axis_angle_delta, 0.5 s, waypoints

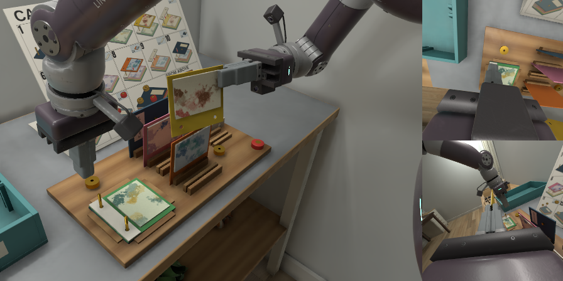R 476 -6 211, 40 92 2, 90 -39 -19, 4. L 601 196 99, 14 -2 -99, -20 -98 -1, 0. Base. Camera 252 455 450, 37 -72 -59, -87 -50 7

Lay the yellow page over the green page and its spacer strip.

right position: 2.5 1.1 -1.1; rotation: 0.46 0.58 -0.67 39.4; gripper: 0.0
left position: 0.0 0.0 0.0; rotation: -0.25 -0.97 0.01 0.1
base: 0.0 0.0 0.0
